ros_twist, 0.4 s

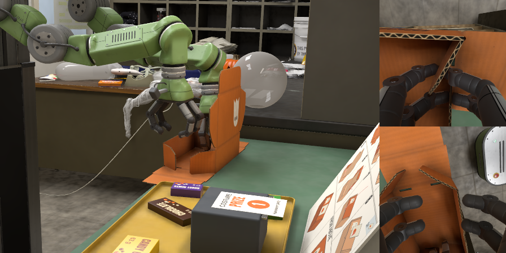R 524 -90 85, 2 6 -100, -97 24 -1, 48, tips 18 -32 131, 18 32 130, -18 32 131, -18 -32 131. L 579 87 18, 12 -11 -99, 6 99 -11, 0, tips 18 1 143, 18 -13 146, -18 5 135, -18 19 131. Base. Camera 935 -1198 369, -31 93 -22, 95 32 3

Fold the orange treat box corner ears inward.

right_twist: {linear: {x: 0.041, y: -0.067, z: 0.026}, angular: {x: 0.07, y: -0.05, z: -1.24}}
right_gripper: {position: 0.048}
right_thumb: {thumb_x: 0.000, thumb_y: 0.000, thumb_z: 0.000}
right_index: {index_x: 0.000, index_y: 0.000, index_z: 0.000}
right_middle: {middle_x: 0.000, middle_y: 0.000, middle_z: 0.000}
right_ring: {ring_x: 0.000, ring_y: 0.000, ring_z: 0.000}
left_twist: {linear: {x: 0.000, y: 0.000, z: 0.000}, angular: {x: 0.00, y: 0.00, z: 0.00}}
left_gripper: {position: 0.000}
left_thumb: {thumb_x: 0.000, thumb_y: 0.000, thumb_z: 0.000}
left_index: {index_x: 0.000, index_y: 0.000, index_z: 0.000}
left_middle: {middle_x: 0.000, middle_y: 0.003, middle_z: -0.002}
left_ring: {ring_x: 0.000, ring_y: 0.000, ring_z: 0.000}
cmd_vel: {linear: {x: 0.000, y: 0.000}, angular: {z: 0.000}}
